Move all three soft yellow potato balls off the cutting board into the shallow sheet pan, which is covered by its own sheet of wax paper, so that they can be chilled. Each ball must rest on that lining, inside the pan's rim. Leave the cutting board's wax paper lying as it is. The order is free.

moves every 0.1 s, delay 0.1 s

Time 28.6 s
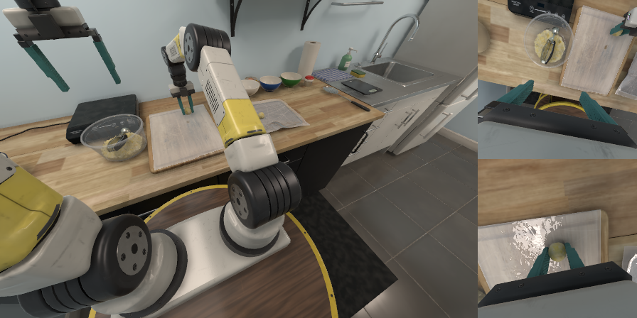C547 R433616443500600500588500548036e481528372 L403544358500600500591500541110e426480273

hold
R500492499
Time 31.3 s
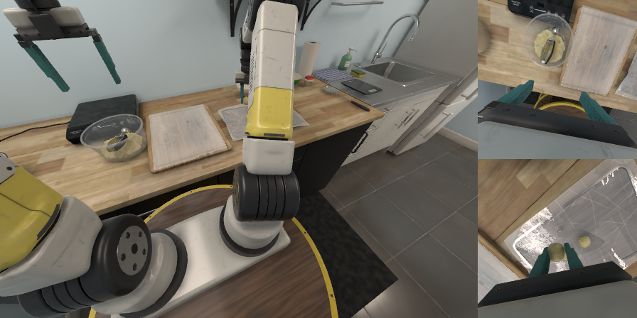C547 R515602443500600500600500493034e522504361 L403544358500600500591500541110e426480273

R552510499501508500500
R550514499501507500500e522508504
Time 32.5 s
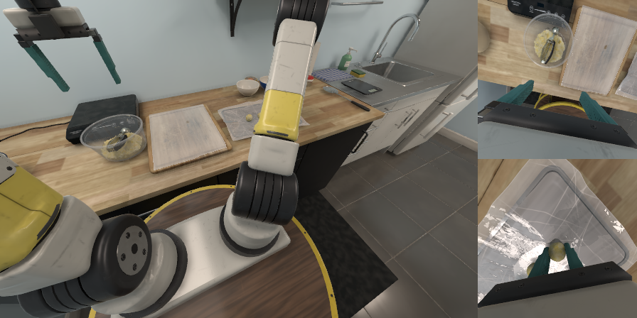C547 R550619444500600500598499478034e536513366 L403544358500600500591500541110e426480273

hold
R497500498
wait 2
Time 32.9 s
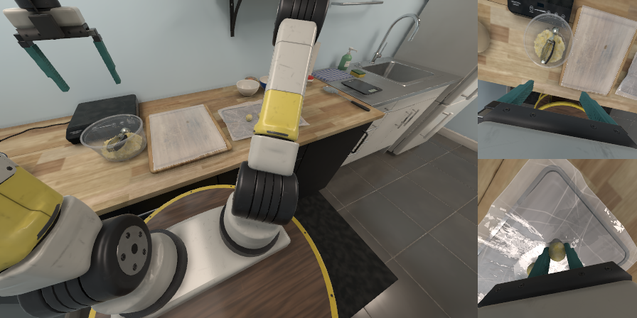C547 R549619443500600500598500478034e536512366 L403544358500600500591500541110e426480273

R500500499
hold
R500500499500500501524
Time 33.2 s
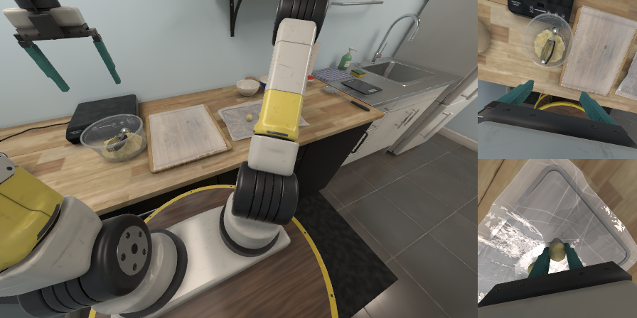C547 R549619444501600500598499478034e536512366 L403544358500600500591500541110e426480273

hold
hold
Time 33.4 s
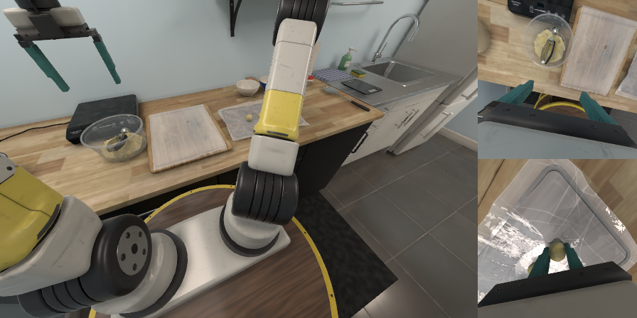C547 R549619444500600500598500478034e536512366 L403544358500600500591500541110e426480273

hold
hold
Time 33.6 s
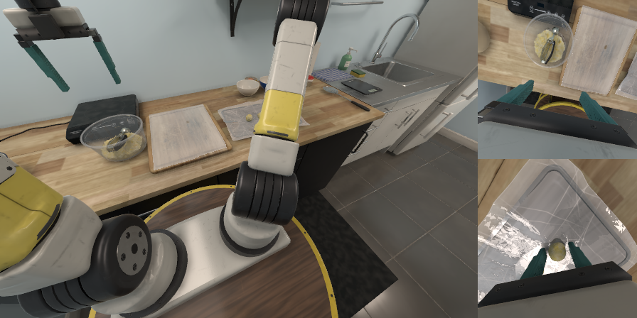C547 R549619444500600500598500478058e536513366 L403544358500600500591500541110e426480273

hold
R499498499
R499489499
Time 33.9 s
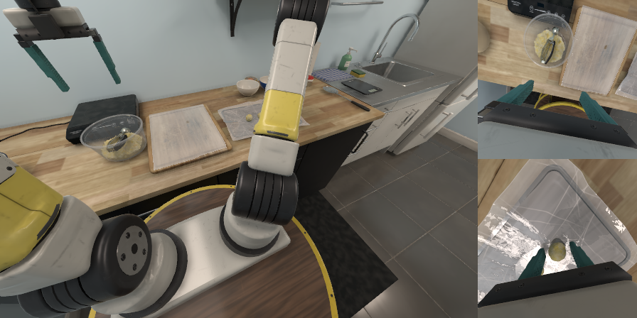C547 R549619444500600500598500478058e536513366 L403544358500600500591500541110e426480273

R500478498
R500467498
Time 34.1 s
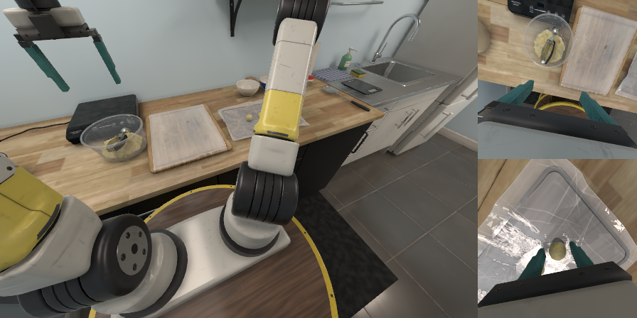C547 R549617444500600500598500478058e536512365 L403544358500600500591500541110e426480273

R499460499
R499460499
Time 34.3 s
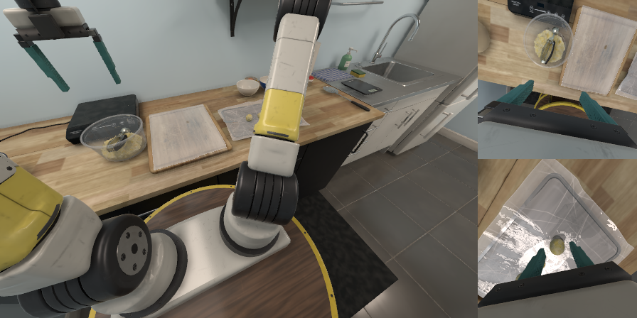C547 R549610443500600500598500478058e535509363 L403544358500600500591500541110e426480273

R500463498
R500470498
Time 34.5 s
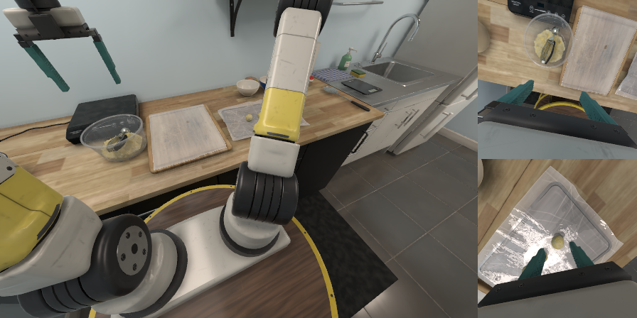C547 R549601444500600500598500478058e535507360 L403544358500600500591500541110e426480273

R500477499
R500488499
